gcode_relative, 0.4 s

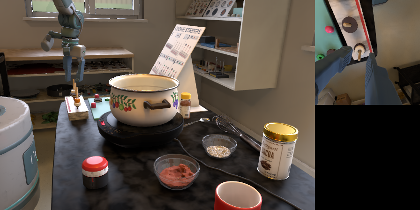R 272 492 124, -10 7 -99, -87 48 12, 34. Base. Camera 284 -710 397, 29 90 -32, 95 -30 2

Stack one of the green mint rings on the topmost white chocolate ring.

G91 G1 X23.7 Y-14.6 Z46.0 A1.3 B-0.2 C-13.5 S28.6
